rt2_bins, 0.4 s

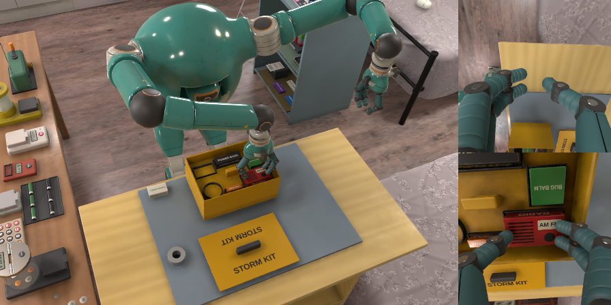R 461 56 825, 1 2 -100, 0 100 2, 55, tips 0 -37 145, 12 35 146, -12 35 146. L 415 454 927, 0 1 -100, 100 0 0, 19, tips 0 19 145, 12 -18 146, -12 -17 147. Base. Camera 1184 -361 1893, -59 26 -76, 37 93 3

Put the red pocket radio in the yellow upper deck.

0 135 111 150 127 129 128 125 128 127 128 128 130 129 128 131 128 128 128 128 128 128 128 215 128 128 128 128 128 128 128 128 128 128 128 128
